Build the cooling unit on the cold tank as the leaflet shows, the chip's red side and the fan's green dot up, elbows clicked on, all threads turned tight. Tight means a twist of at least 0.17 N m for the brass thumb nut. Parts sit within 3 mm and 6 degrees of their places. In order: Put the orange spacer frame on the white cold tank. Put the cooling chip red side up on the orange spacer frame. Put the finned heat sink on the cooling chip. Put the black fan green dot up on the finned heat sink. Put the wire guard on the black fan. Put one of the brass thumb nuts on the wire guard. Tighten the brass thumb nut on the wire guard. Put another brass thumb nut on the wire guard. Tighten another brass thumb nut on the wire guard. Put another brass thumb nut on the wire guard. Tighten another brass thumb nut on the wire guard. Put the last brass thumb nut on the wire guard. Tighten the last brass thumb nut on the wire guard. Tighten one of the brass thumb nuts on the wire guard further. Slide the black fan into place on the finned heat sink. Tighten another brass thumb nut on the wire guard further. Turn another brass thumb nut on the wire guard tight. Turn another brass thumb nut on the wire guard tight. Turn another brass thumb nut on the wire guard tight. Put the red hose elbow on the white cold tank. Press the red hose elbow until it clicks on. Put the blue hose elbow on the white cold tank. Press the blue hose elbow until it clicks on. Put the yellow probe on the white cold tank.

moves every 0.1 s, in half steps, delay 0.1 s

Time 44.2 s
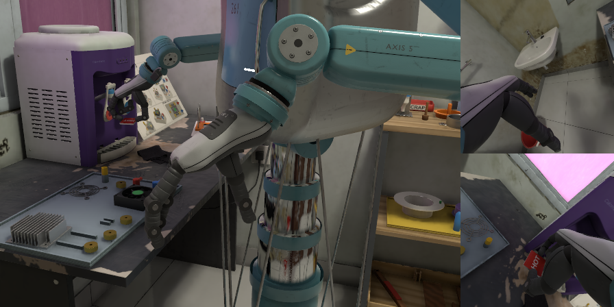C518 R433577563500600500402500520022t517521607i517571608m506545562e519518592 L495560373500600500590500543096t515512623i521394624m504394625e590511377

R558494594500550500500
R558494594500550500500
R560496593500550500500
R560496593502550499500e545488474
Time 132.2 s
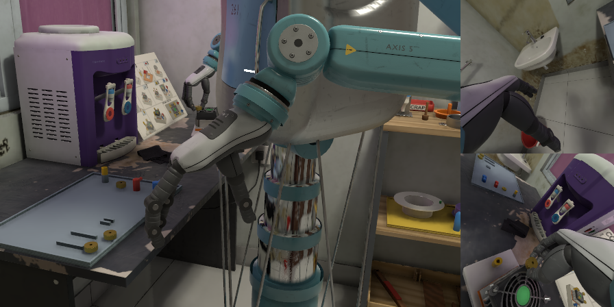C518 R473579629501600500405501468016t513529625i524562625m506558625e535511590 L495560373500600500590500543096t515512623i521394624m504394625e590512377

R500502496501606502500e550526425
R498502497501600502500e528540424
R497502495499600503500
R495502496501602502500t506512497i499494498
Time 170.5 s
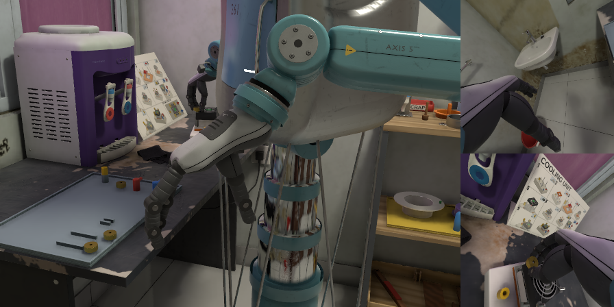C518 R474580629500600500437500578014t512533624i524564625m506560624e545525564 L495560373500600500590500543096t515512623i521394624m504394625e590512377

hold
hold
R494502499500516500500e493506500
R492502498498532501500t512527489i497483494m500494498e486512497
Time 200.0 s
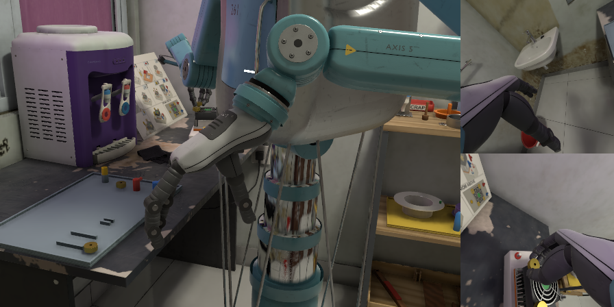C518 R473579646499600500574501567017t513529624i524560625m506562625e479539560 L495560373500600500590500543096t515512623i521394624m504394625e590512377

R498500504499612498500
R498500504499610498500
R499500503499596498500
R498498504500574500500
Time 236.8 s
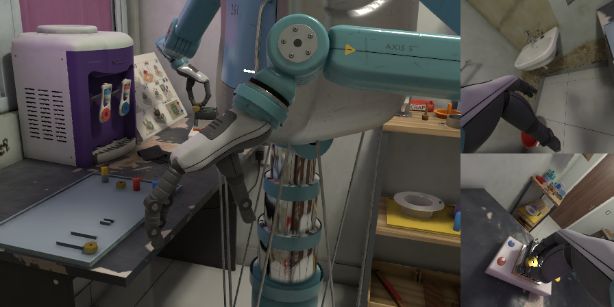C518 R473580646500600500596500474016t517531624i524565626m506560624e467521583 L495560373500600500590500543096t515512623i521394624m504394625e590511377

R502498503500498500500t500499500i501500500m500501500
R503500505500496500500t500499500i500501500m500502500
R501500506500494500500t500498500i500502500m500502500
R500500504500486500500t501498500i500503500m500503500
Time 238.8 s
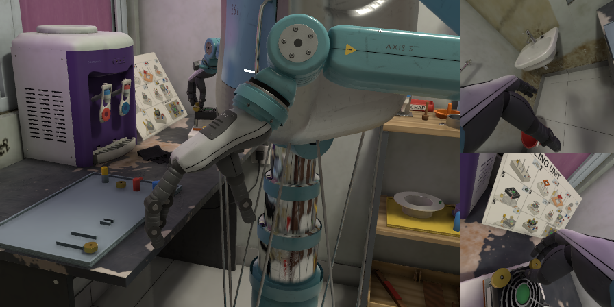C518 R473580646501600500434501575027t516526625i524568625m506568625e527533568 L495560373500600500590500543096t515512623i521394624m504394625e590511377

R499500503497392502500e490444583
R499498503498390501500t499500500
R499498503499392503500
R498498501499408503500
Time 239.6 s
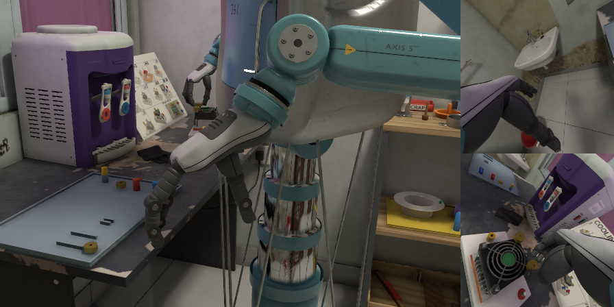C518 R473579646500600500411500455028t516525625i524568625m506567625e516513597 L495560373500600500590500543096t515512623i521394624m504394625e590511377

hold
R496502498t499502500i500497500m500497500
Rt500501500i500495500m500495500
Rt500501500m500495500
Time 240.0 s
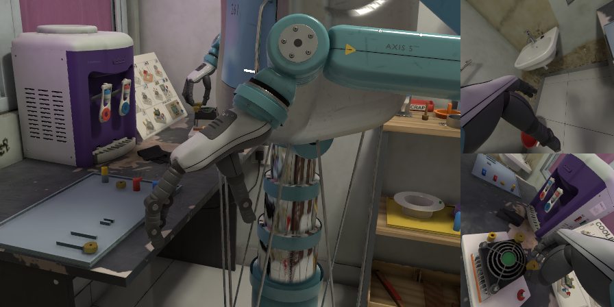C518 R473579646500600500411500454027t515524625i524567625m506566625e515513597 L495560373500600500590500543096t515512623i521394624m504394625e590511377

R499500498500502500500i500495500m500495500
R499500498500504500500t500506499i499499500m500499500
R498500501500506500500t501515497i499496499m500497498
R498500501500510500500t502525493i498492497m500493496
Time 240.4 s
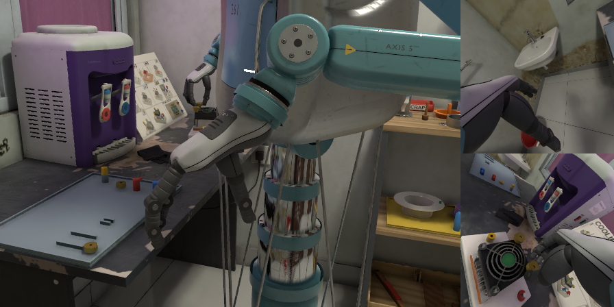C518 R473579646500600500410500456023t515524625i524562625m506561625e516513597 L495560373500600500590500543096t515512623i521394624m504394625e590511377

R497500499500516500500t503530490i498489496m499490495
R496500498500524500500m499490495
R496500498500536500500t504529490i499491497m499488495
R496500498500558500500
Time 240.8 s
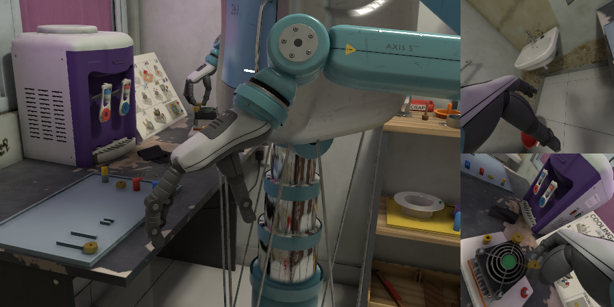C518 R473580646501600500405501469016t515528624i523558624m506560624e519515595 L495560373500600500590500543096t515512623i521394624m504394625e590511377

R496502500501578502500t502528490
R497502499501586502500m500487494e544544430
R497502499500588500500
R497504499500590500500
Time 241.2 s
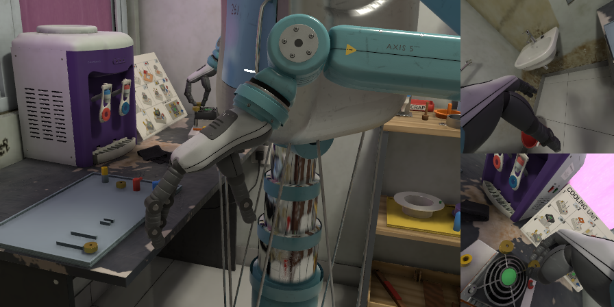C518 R473580646501600500403501524014t516529624i523556624m506561625e529522583 L495560373500600500590500543096t515512623i521394624m504394625e590511377

R499504498501590502500e501546436
R501504497501590502500
R502504499500588500500
R502504499500576500500t504525491m499483493
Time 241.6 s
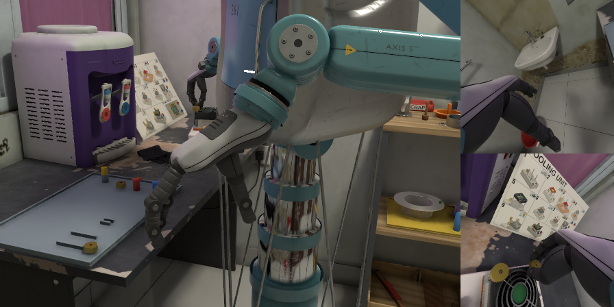C518 R472580646500600500437500578014t513531624i523556624m507563625e530531570 L495560373500600500590500543096t515512623i521394624m504394625e590512377

R504504500500560500500t504526491i499493498m498480492
R507504500499534498500t501523491i499496499m498478490
Rt499518492i499495498m498483493
R510504496499504498500t499511495i499494498m499489496
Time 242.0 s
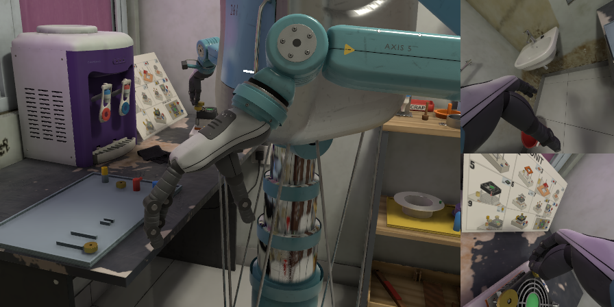C518 R472580647499600500467500594000t518545620i523554623m508555622e521538564 L494560373500600500590500543096t515512623i521394624m504394625e590511377

Rt499504499i499495499m498497500
Rt499502500i500497499m499498500
R504494500t499498501i500499500m499500500
R504486500t498492503i500504501m500504501
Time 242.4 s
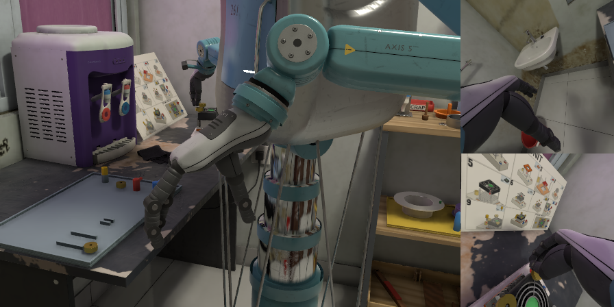C518 R472580646499600500468500595000t517544621i523554624m506554623e521538563 L495560373500600500590500543096t515512623i521394624m504394625e590511377

R504482500t498488503i500507501m500507501
R504480500t498488503m501507501
R503482501t497490502i501504501
R501486502501500497500t498494501m500502501e494500501
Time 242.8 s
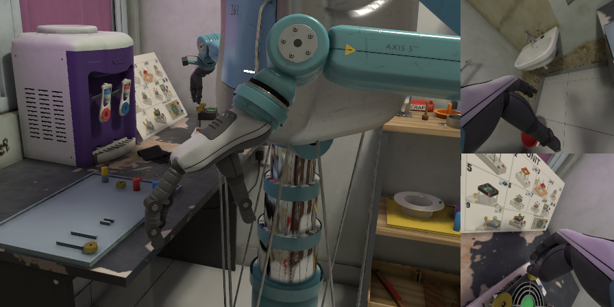C518 R473576646500600500468500595012t516533624i523560625m506561625e522538564 L495560373500600500590500543096t515512623i521394624m504394625e590511377

R500492500t499499500
R498496501500500500500t500501500
R500500500
hold
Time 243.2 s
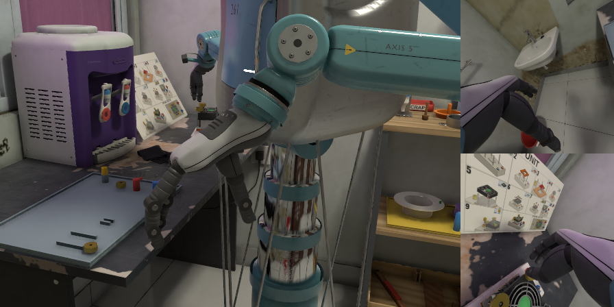C518 R473574646500600500468500595016t515531625i524561626m506562625e521538564 L495560373500600500590500543096t515512623i521394624m504394625e590511377

Rt500498500i500503500m500502500
Rt500493500i500508500m500508500
Rt500493500i500508500
hold
hold
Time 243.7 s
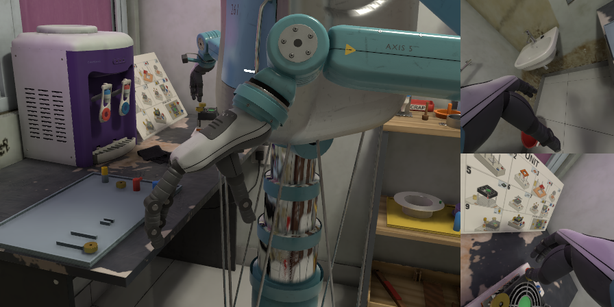C518 R473575646500600500468500595026t515526625i524567626m506568625e521538564 L495560373500600500590500543096t515512623i521394624m504394625e590511377

hold
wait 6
R509500499
R515500498
R520500497
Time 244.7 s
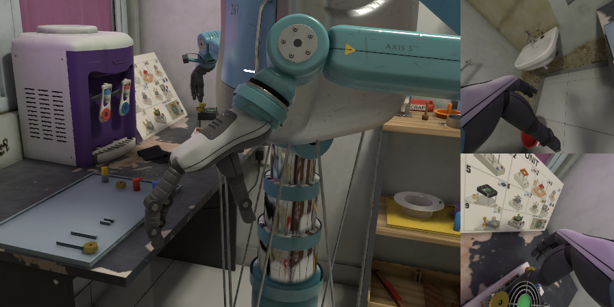C518 R474575646501600500468500595030t515524625i524570626m506570626e521538564 L495560373500600500590500543096t515512623i521394624m504394625e590511377

R518500498
R512500500
R504500500
hold
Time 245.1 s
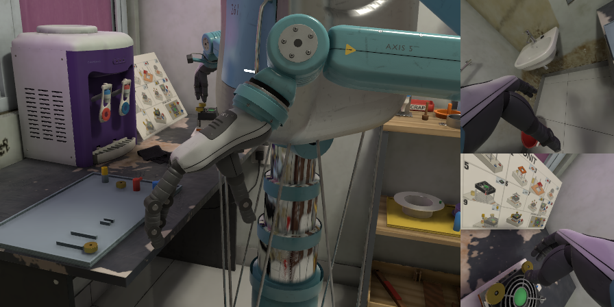C518 R477574646500600500468500595030t515524625i524570626m506570626e524537563 L495560373500600500590500543096t515512623i521394624m504394625e590511377

hold
R500512500
R500524500
R500526500
R500518500501500502500
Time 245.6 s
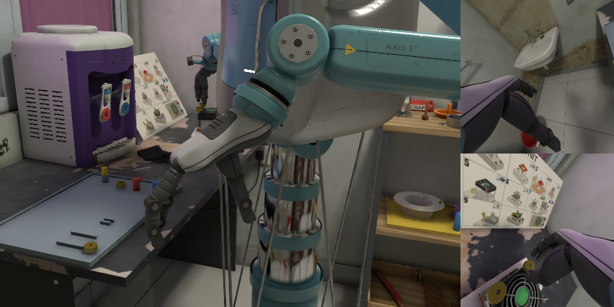C518 R477577646500600500468500595030t515524625i524570626m506570626e523538562 L495560373500600500590500543096t515512623i521394624m504394625e590511377

R500510500
hold
hold
hold
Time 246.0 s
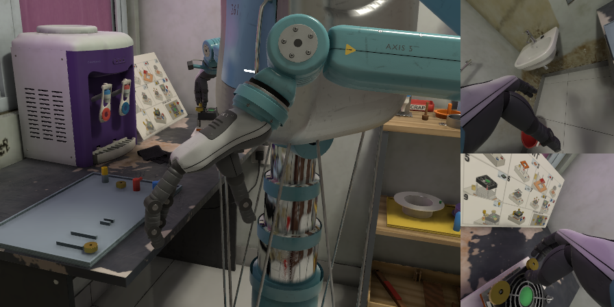C518 R477580646500600500468500595030t515524625i524570626m506570626e523538561 L495560373500600500590500543096t515512623i521394624m504394625e590511377

R499500498t500506500i500494500m500495500
hold
R499500498500502500500t500506500i500494500m500495500
Rt501500500i500494500m500494500
R500500500500504500500t500502500i500499500m500499500
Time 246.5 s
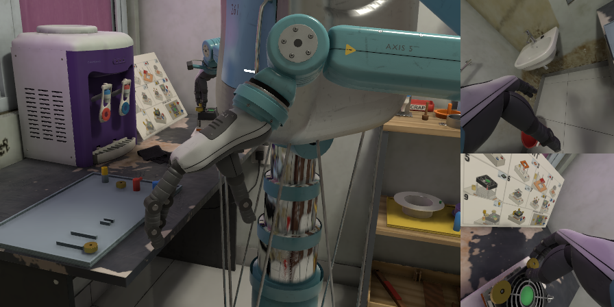C518 R477580645500600500469500595021t515528625i524564626m506565626e523538561 L495560373500600500590500543096t515512623i521394624m504394625e590511377

R500500500500506500500t501510497i499496498m500497498
R499500498498510501500t502519494i498493497m500494497
R500500500500514500500t503524491i498489496m500491495
R500500500500524500500t502521492
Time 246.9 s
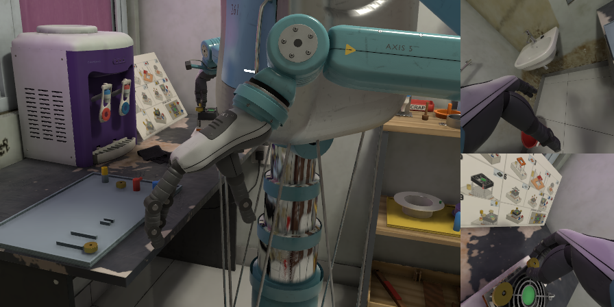C518 R477580645499600500474500597017t515531624i524563625m506563625e522539560 L495560373500600500590500543096t515512623i521394624m504394625e590511377

R498500501500532500500t502521493m499490496
R499498503500532500500
R501498502500528500500t504521493
R501500502500522500500
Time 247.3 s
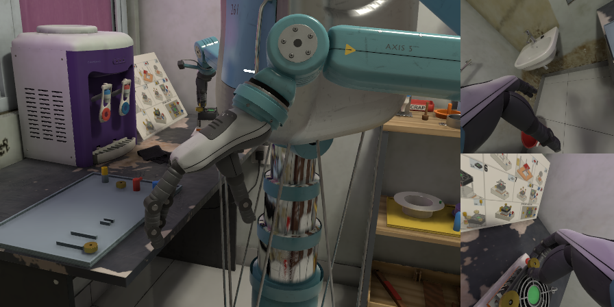C518 R477580645499600500495500600016t512531624i524561625m506563625e515541558 L495560373500600500590500543096t515512623i521394624m504394625e590511377

R501500502501518497500
Rt507521493
hold
hold
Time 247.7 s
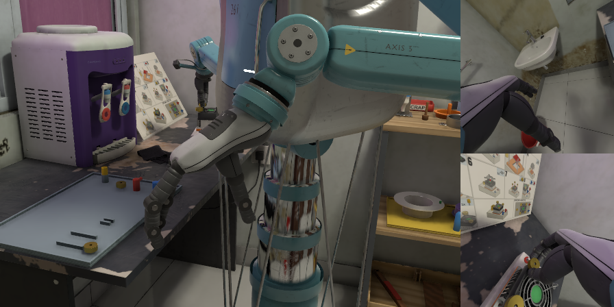C518 R477580645500600500506500600015t511531624i524561625m506563625e511542558 L495560373500600500590500543096t515512623i521394624m504394625e590511377

R504500502500516500500t509521493
R504500502500530500500
R504500502500528500500
R501500502500520500500
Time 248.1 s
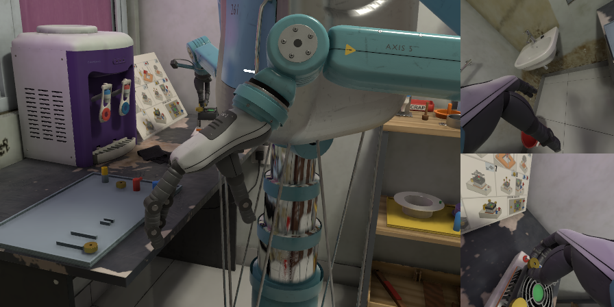C518 R477580645500600500519500598015t511531624i525561625m506562624e508543557 L495560373500600500590500543096t515512623i521394624m504394625e590511377

R501500502
Rt511522493i497490497m500492497
hold
hold
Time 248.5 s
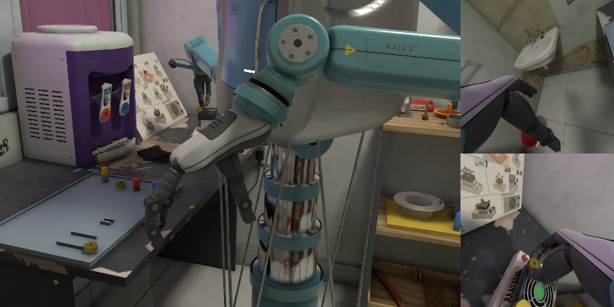C518 R477580645500600500524500597015t511531624i525561625m506561624e505543557 L495560373500600500590500543096t515512623i521394624m504394625e590511377

R499500503500512500500
R498500504500520500500t510522493i498488496m500495498
R495500503500514500500
hold
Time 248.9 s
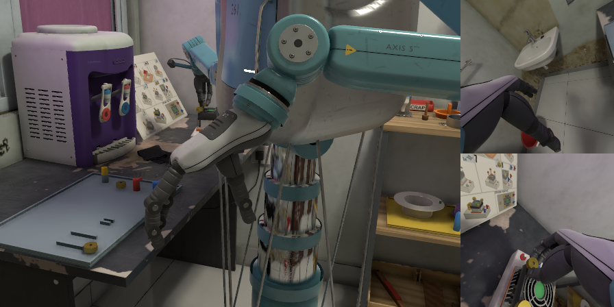C518 R478580645500600500533500594015t512531624i524562625m506560624e503543557 L495560373500600500590500543096t515512623i521394624m504394625e590511377

Rt511522492
hold
R495500503500502500500
R495500503500514500500
R493500504501522502500t512522492i497487495
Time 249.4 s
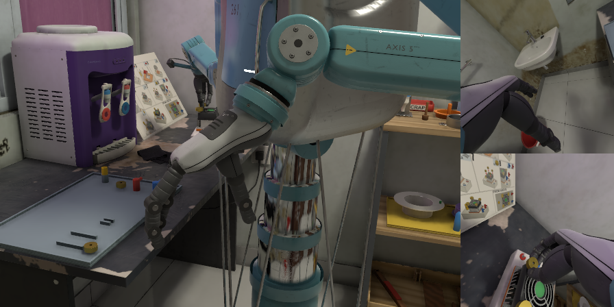C518 R478580645500600500534500594015t512531624i525562625m506560624e502543558 L495560373500600500590500543096t515512623i521394624m504394625e590511377

R493500504501518502500
hold
Rt515522492
hold
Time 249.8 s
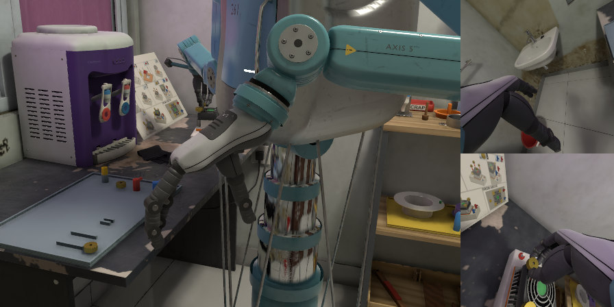C518 R477580645500600500545500589014t511531624i524561625m506560624e498543558 L495560373500600500590500543096t515512623i521394624m504394625e590511377

R500500500500500500500
hold
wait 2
R500500500
hold
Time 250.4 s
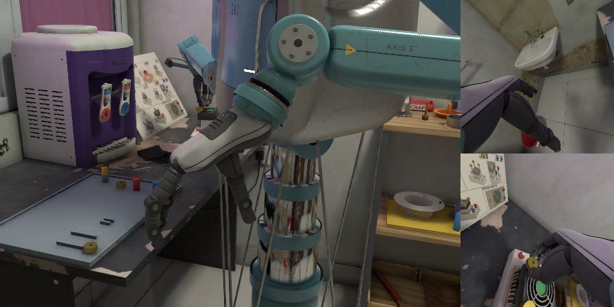C518 R478580645500600500545500589014t512532624i525562625m506559624e499543558 L495560373500600500590500543096t515512623i521394624m504394625e590511377

Rt514522492i496485495m500498499
hold
Rt512520493m500497499
hold
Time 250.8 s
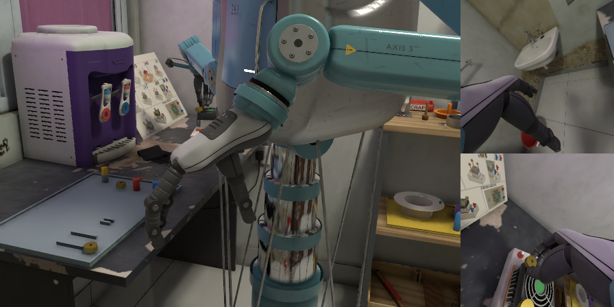C518 R478580645500600500545500589013t516532624i523564626m506557623e499543557 L495560373500600500590500543096t515512623i521394624m504394625e590511377

hold
Rt507513496i499490497m500500499
Rt502503499i500498499m500501500
Rt500499500i500501500m500502501
Rt500499500i500502500m500503501
Rt501499500i500502500m500503501
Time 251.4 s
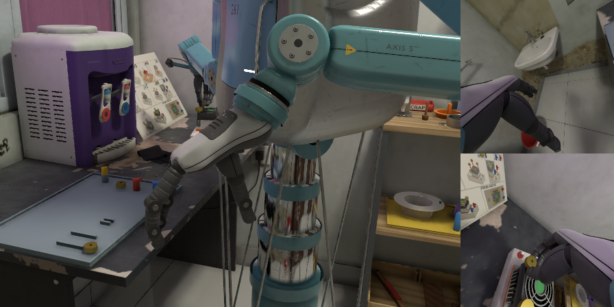C518 R478580645500600500545500589014t515531624i523565626m506555622e499543557 L495560373500600500590500543096t515512623i521394624m504394625e590511377

Rt502498500i500503500m500503500
Rt502497500i500504500m500505500
Rt502497500i500502500
Rm500504500
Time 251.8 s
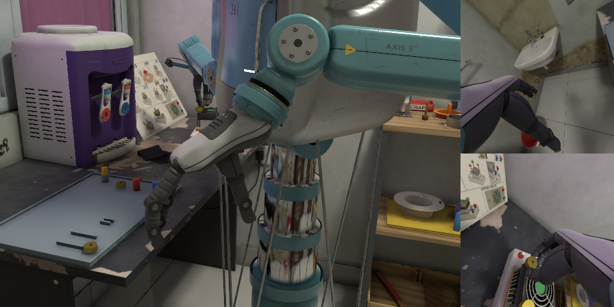C518 R478580645500600500545500589021t516528624i523568626m506559623e499543557 L495560373500600500590500543096t515512623i521394624m504394625e590511377

Rt500499500m500503501
Rt499500500i500499500m500504502
hold
Rt499500500m501503501
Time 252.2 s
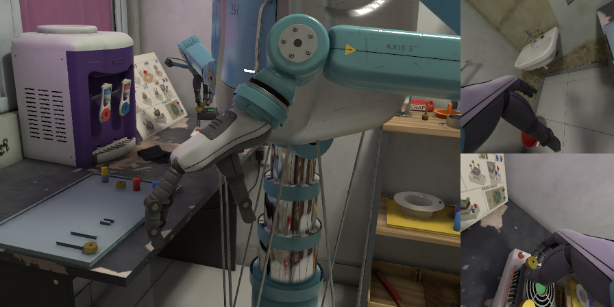C518 R478580645500600500545500589026t516526624i523569626m506565624e499543558 L495560373500600500590500543096t515512623i521394624m504394625e590511377

Ri501499500m501502501
hold
R498498501t500498500i501502499m500503500
R495486503m500503500
R489472502500492500500i500502500m500502500
R487462494500472500500
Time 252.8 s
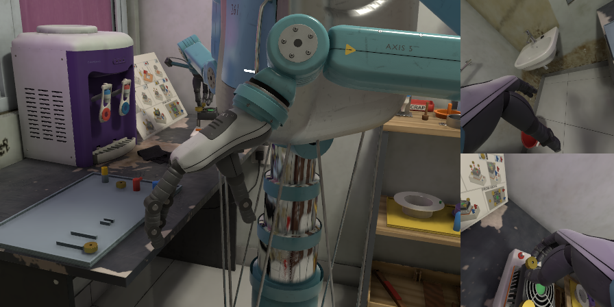C518 R477579645500600500545500589029t515525624i524569625m507569625e498543558 L495560373500600500590500543096t515512623i521394624m504394625e590511377

R485458483500452500500
R480464468500436500500
R473472456500426500500
R468480449498422501500
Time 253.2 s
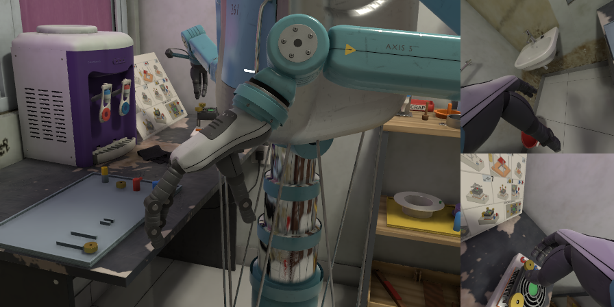C518 R474571642500600500514500599030t515524624i524570626m507570625e506543557 L495560373500600500590500543096t515512623i521394624m504394625e590511377

R466486446498422501500
R466492446498424501500
R468496445498424501500
R470498443499422503500
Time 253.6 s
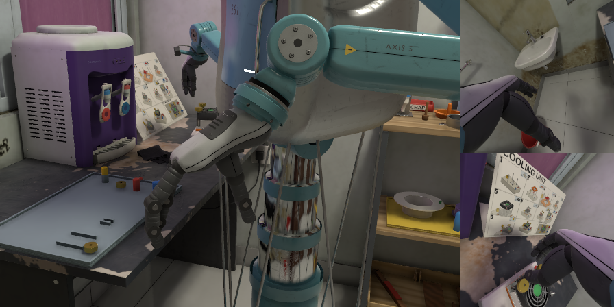C518 R467567630501600500459500591030t515524624i524570626m507570625e520541555 L495560373500600500590500543096t515512623i521394624m504394625e590511377

R470498443499422503500
R470500443498422501500
R471502442498422501500
R471504442498422501500
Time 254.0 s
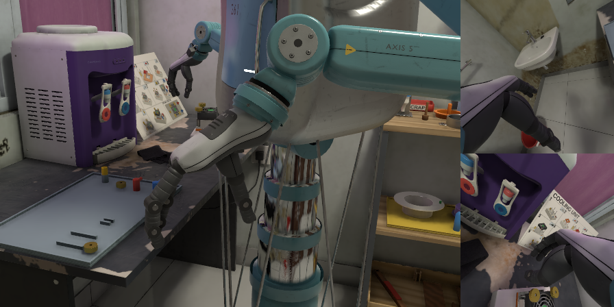C518 R460567618500600501416500554030t515524624i524570626m507570625e531536558 L495560373500600500590500543096t515512623i521394624m504394625e590511377

R471506442498422501500
R473508441498424501500e500480542
R474508443498424501500e490484541
R474508443500422500500e482486547
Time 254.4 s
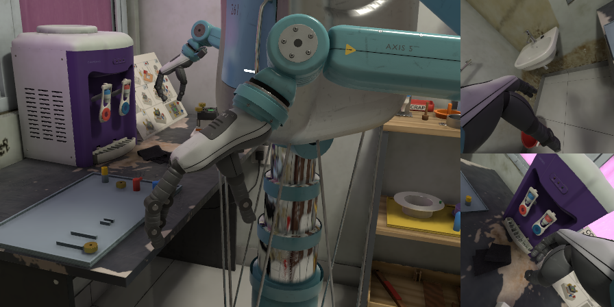C518 R455568606500600500400500499030t515524624i524570626m507570625e535531567 L495560373500600500590500543096t515512623i521394624m504394625e590511377

R476510442500422500500e474486549
R476510442499424498500e466488547
R476510442499424498500
R478512441498422501500
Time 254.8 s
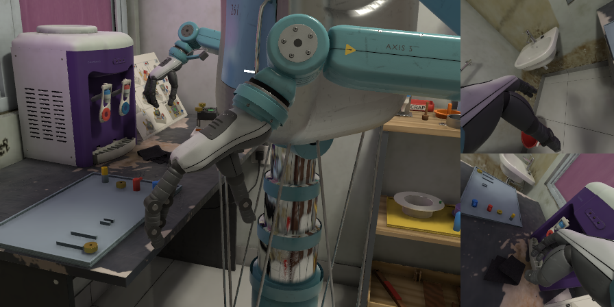C518 R449570593500600500417500445030t515524624i524570626m507570625e530528576 L495560373500600500590500543096t515512623i521394624m504394625e590511377

R477514436498426501500
R473518425500440500500
R469522411500456500500
R468526402500476500500
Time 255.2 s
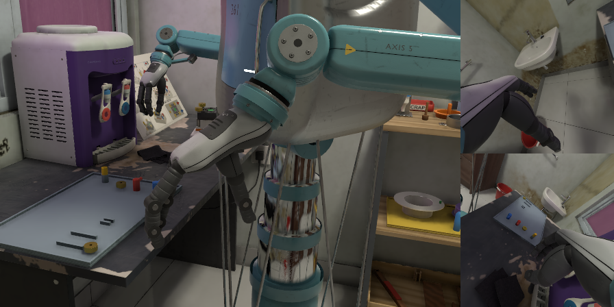C518 R444573579500600500456500410030t515524624i524570626m507570625e519526584 L495560373500600500590500543096t515512623i521394624m504394625e590511377

R470528399
R472532397e480536456
R474534396
R475538398
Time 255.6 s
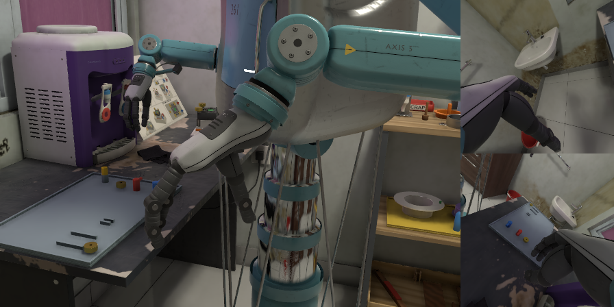C518 R438579557500600500466501406030t515524624i524570626m507570625e513532578 L495560373500600500590500543096t515512623i521394624m504394625e590511377

R478540403
R483542412
R485542422
R488540435
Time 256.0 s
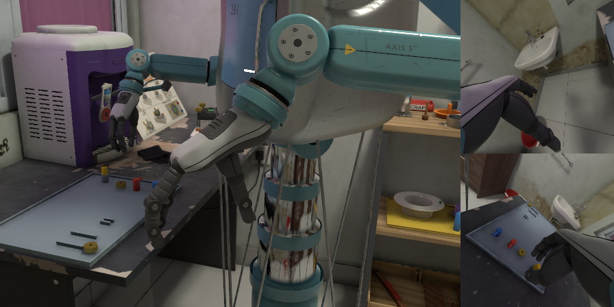C518 R433588536500600500465500406030t515524624i524570626m507570625e508539569 L495560373500600500590500543096t515512623i521394624m504394625e590511377

R492538449e492516460
R497538464
R499532479
R499516491
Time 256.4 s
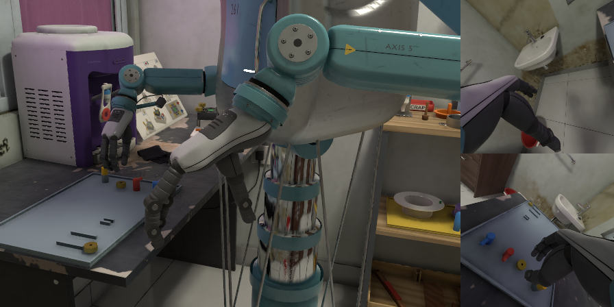C518 R431596525500600500465500406030t515524624i524570626m507570625e505542561 L495560373500600500590500543096t515512623i521394624m504394625e590511377

hold
hold
hold
hold
R502516499
